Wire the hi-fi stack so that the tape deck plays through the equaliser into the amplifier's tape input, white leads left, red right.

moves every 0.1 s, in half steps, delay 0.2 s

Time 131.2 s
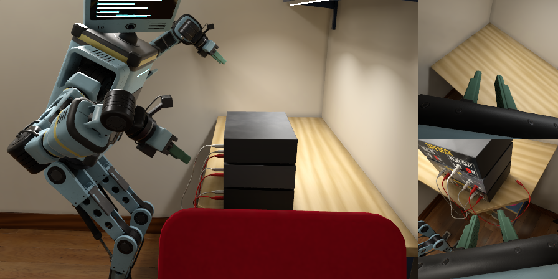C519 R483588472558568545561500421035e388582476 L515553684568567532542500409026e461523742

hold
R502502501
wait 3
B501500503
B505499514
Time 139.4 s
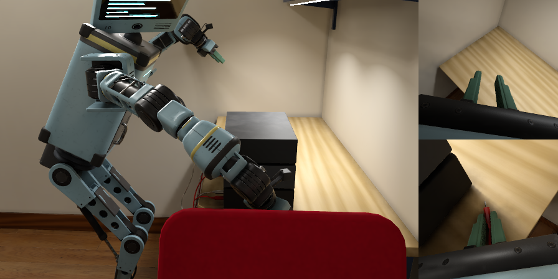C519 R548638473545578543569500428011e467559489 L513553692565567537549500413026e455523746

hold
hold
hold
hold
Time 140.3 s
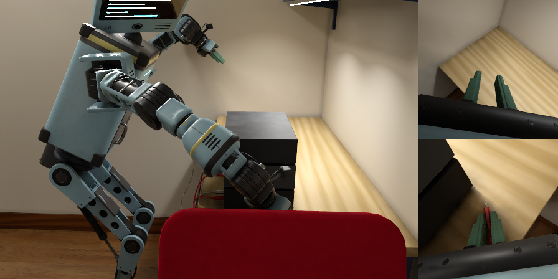C519 R548636473545578543569500427011e467557488 L514553692565567537549500413026e455523746

R452442484509506491500
R429446485515508485500
R413454490516510482500
R415466494516510483500e352520445
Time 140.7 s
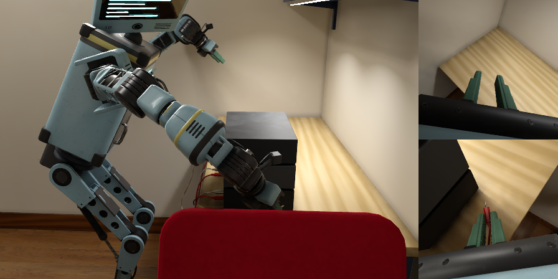C519 R543624470549575544567500426011e457547481 L514553692565567537549500413026e455523746

R426470500514508487500e358560462
R434474502510508489500
R441480505506512492500e380592496
R444484504504514497500e401578509
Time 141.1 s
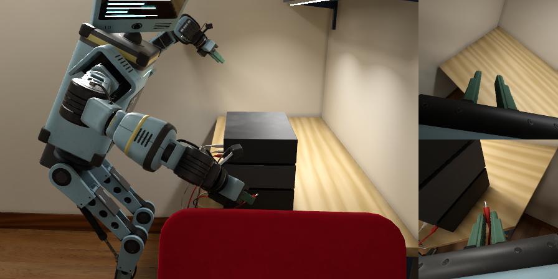C519 R523615469562562548561500421011e426551470 L513553692565567537549500413026e455523746

R439486504498518504500e408562517
R437486517494524511500
R433488524492530516500
R435486529493530517500
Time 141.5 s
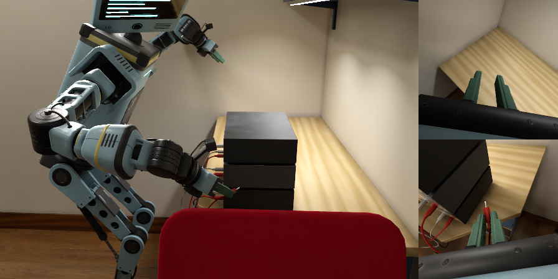C519 R511611471568561540550500414011e403568471 L514553692565567537549500413026e455523746

R442478537498530517500
R453468552502530517500
R462458564506530514500
R471446577511528513500
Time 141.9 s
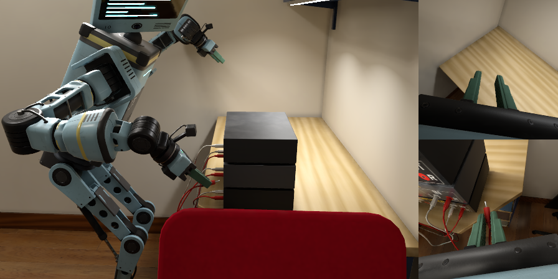C519 R497607478567571522529501404011e385569476 L513553692565567537549500413026e455523746

R477442583514528512500
R480444582513528509500
R486452574512524506500e512484490
R496470559511518506500e523486487
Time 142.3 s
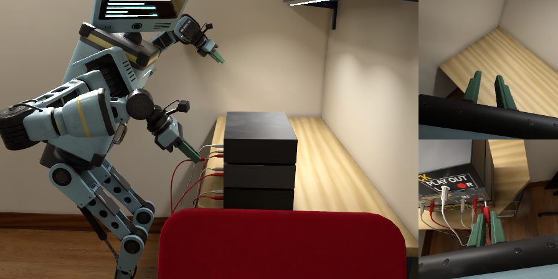C519 R492597492565575513510509401011e380567478 L513553692565567537549500413026e455523746

R508494540509512505500e532488487
R519512519506506501500
R520522508504502502500
R517518502
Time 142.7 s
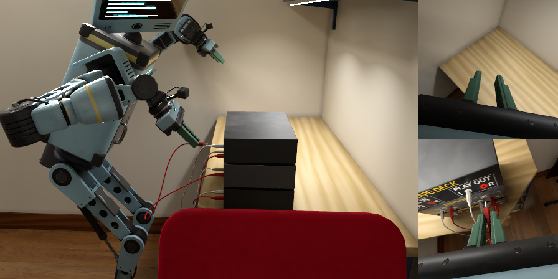C519 R491590506563577509495517402011e385565475 L513553692565567537549500413026e455523746

R510512498
R505506498
hold
R500500500
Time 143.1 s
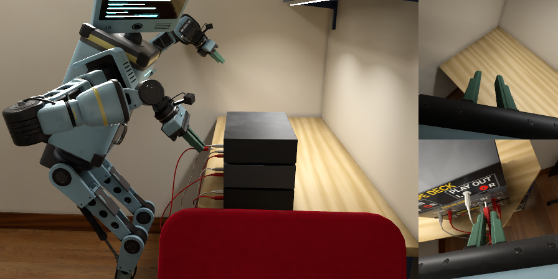C519 R494594506563577510494518402011e388564474 L514553692565567537549500413026e455523746

hold
hold
hold
hold
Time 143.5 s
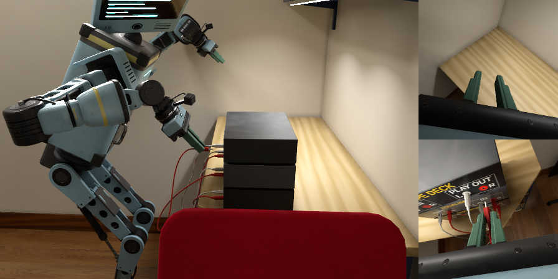C519 R494594506563577510494518402011e388564474 L513553692565567537549500413026e455523746

hold
hold
hold
hold
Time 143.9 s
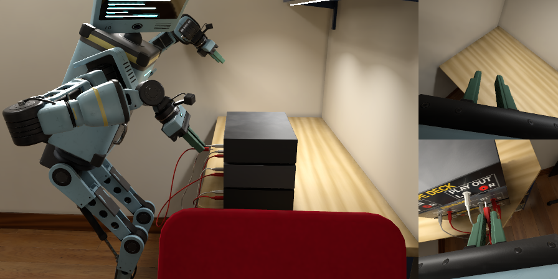C519 R494594506563577510494518402011e388564474 L513553692565567537549500413026e455523746

hold
hold
hold
hold
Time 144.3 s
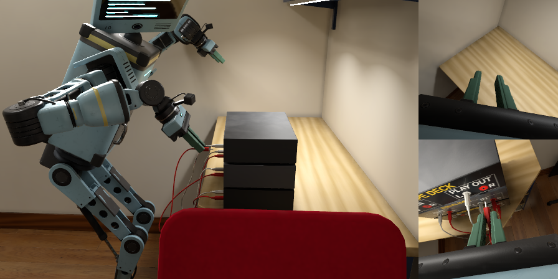C519 R494594506563577510494518402011e388564474 L513553692565567537549500413026e455523746

hold
hold
hold
hold
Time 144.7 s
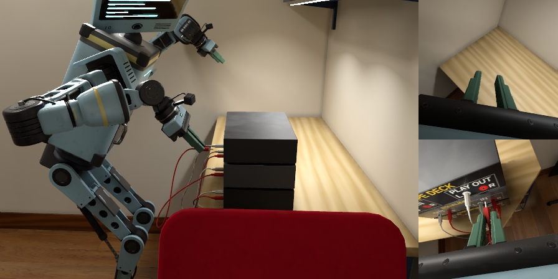C519 R494594506563577510494518402011e388564474 L513553692565567537549500413026e455523746

hold
hold
hold
hold
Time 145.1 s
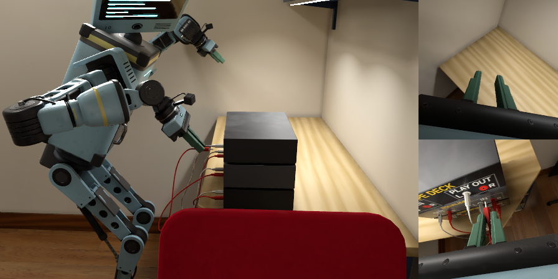C519 R494594506563577510494518402011e388564474 L513553692565567537549500413026e455523746

hold
hold
hold
hold
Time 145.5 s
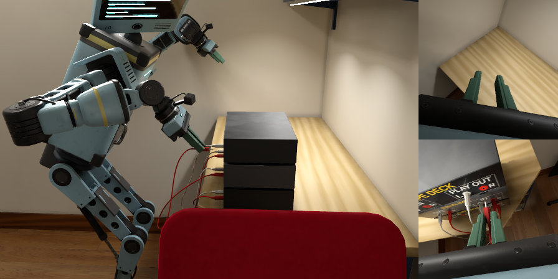C519 R494594506563577510494518402011e388564474 L513553692565567537549500413026e455523746

R504500500500502500500
R512502499
R521502499
R525504500
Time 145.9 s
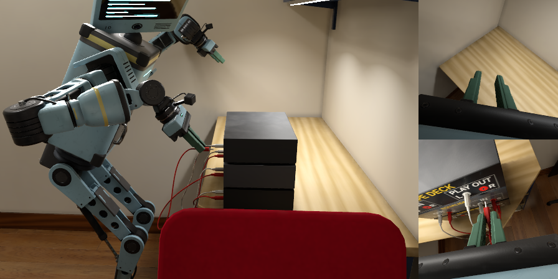C519 R495594506563577509493518402011e389563474 L513553692565567537549500413026e455523746

R523502499498502499500
R521502499
R518500500
R516500499
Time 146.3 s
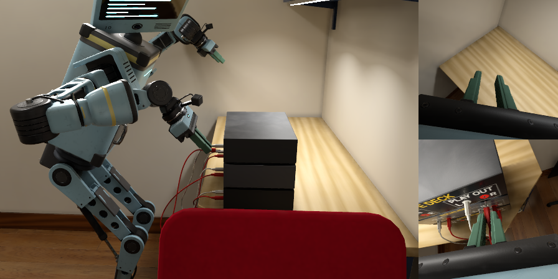C519 R499595506563577509493517402011e394562472 L514553692565567537549500413026e455523746

R513500498
R507500499
R504498500501500498500
hold
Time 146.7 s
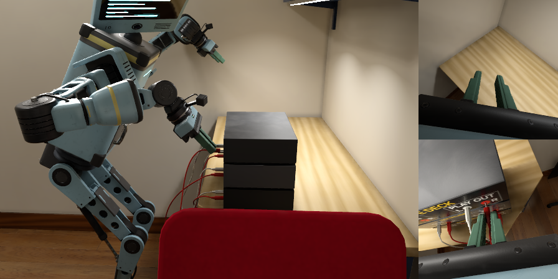C519 R503595505563577508492517402011e397561471 L513553692565567537549500413026e455523746

hold
R504500500
R509500500
R514500498
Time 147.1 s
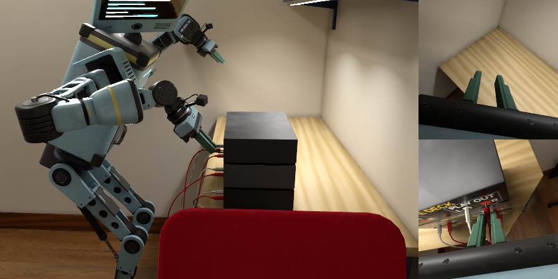C519 R503595505563577509492517402011e397561471 L513553692565567537549500413026e455523746

R517500498
R516500499
R519500499
R522502498
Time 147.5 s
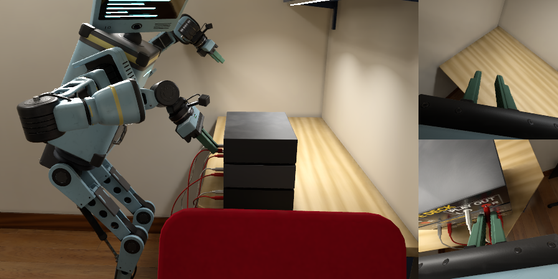C519 R504595505563577509492517402011e399560471 L513553692565567537549500413026e455523746

hold
hold
hold
R505500498
R500500500
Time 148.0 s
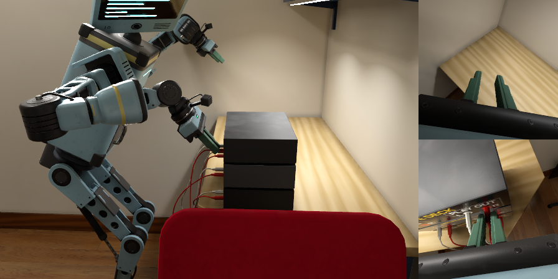C519 R505595505563577509492517402011e401560471 L513553692565566537549500413026e455523746

R497500501
hold
hold
R500500500500500500515
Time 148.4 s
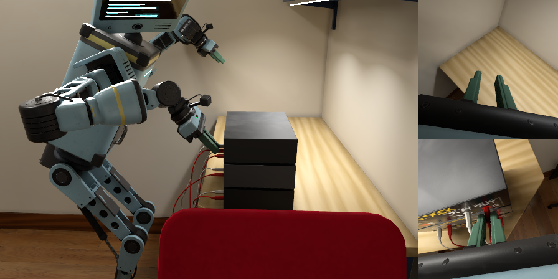C519 R505595505563577509492517402011e400560471 L514553692565567537549500413026e455523746

hold
hold
hold
R497496501
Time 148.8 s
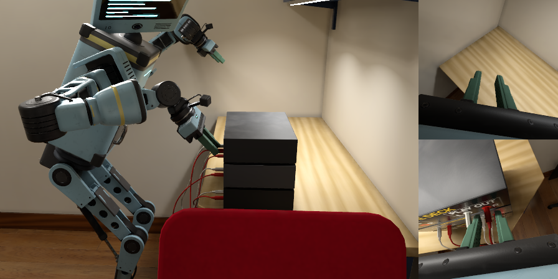C519 R505595505564577508492517402026e400560471 L513553692565567537549500413026e455523746

R493492501
R484484501
R473476500
R462468498500500500504e469504508
R454462494
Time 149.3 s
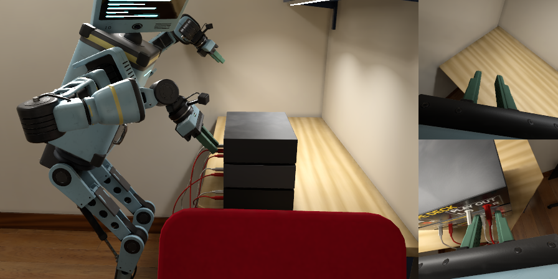C519 R503593505564577508492517402026e398561471 L514553692565567537549500413026e455523746

R444460486500498500506
R437460478
R432460474502500501508
R433462472
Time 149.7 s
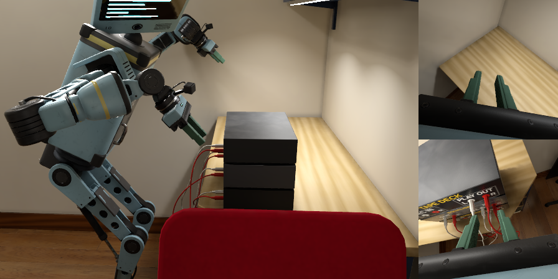C519 R495586505564577508492517402035e389564474 L514553692565567537549500413026e455523746

R436464471499500502505
R441468474
R455474479
R471482487e483504511
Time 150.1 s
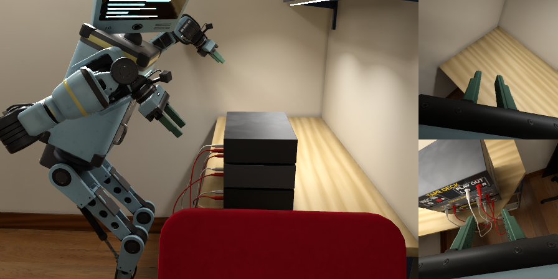C519 R481578499564576509493518402049e377570480 L513553692565567537549500413026e455523746

R484492492e487498507
R495498497
R500500500500500500503
hold
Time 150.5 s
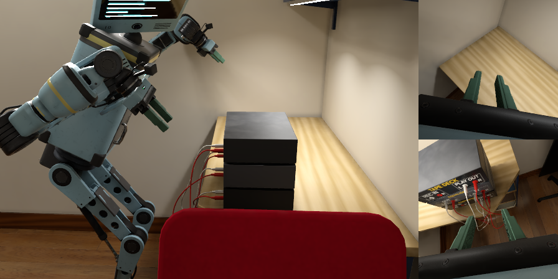C519 R472573495563577509493517402049e373572483 L513553692565567537549500413026e455523746

R500500500
hold
hold
hold
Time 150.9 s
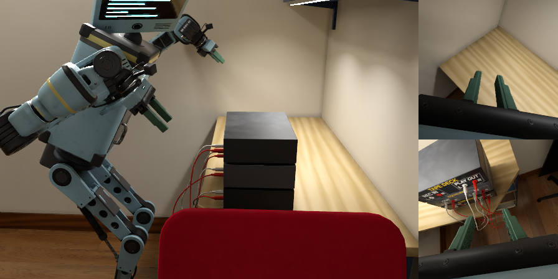C519 R472573495563577509493517402052e373572483 L513553692565567537549500413026e455523746

hold
hold
hold
hold
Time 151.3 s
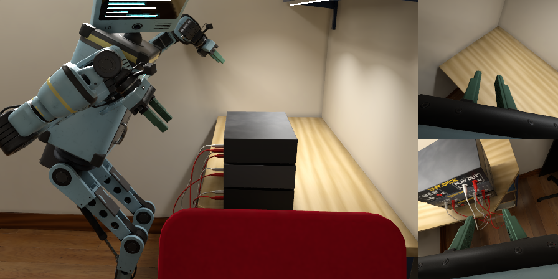C519 R472573495563577509493517402052e373572483 L513553692565567537549500413026e455523746

hold
hold
hold
hold
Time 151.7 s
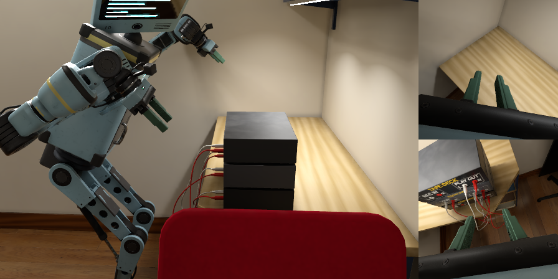C519 R472573495563577509493517402052e373572483 L513553692565567537549500413026e455523746

done
